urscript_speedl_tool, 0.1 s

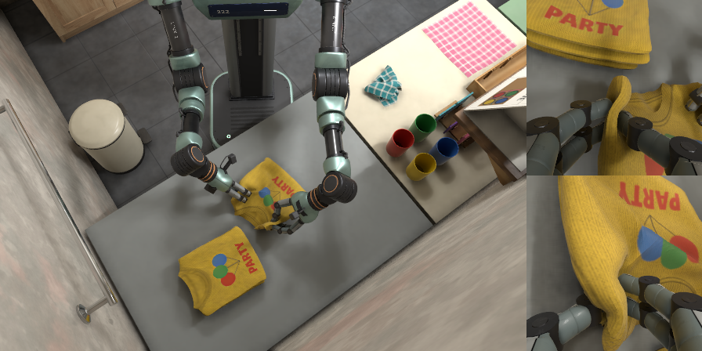R -52 1161 346, 60 78 -17, 57 -57 -60, 1, tips 0 -7 143, 12 11 146, -12 11 146. L 49 1129 250, -66 71 -23, -51 -20 84, 0, tips 0 8 144, 12 -9 146, -12 -8 146. Base. Camera 1197, 1 94 33, 100 -1 0

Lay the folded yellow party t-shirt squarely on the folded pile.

speedl(in_tool([0.029, 0.019, -0.034, -0.04, 0.05, 0.13]), a=5) # right
rq_move(255) # right
set_thumb([0.000, 0.000, 0.000]) # right
set_index([0.000, 0.000, 0.000]) # right
set_middle([0.000, 0.000, 0.000]) # right
speedl(in_tool([0.000, 0.000, 0.000, 0.00, 0.00, 0.00]), a=5) # left
rq_move(255) # left
set_thumb([0.000, 0.000, 0.000]) # left
set_index([0.000, 0.000, 0.000]) # left
set_middle([0.000, 0.000, 0.000]) # left
set_base([0.000, 0.000, 0.00])
